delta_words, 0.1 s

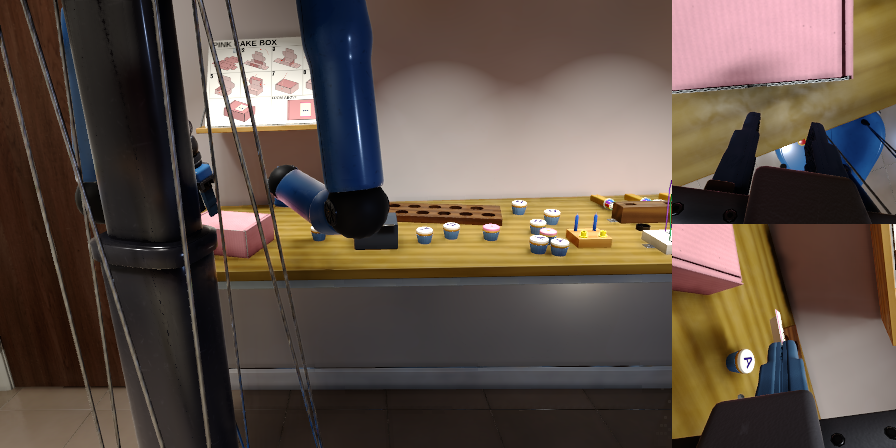R -141 306 1229, -11 31 94, 11 -94 33, 0. L -352 345 1221, 15 96 22, 82 0 -57, 42. Base. Camera 493, -1 31 95, 100 4 0

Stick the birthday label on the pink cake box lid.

R right 0 tipaway 0 L right 0 tipaway 0 B501546500
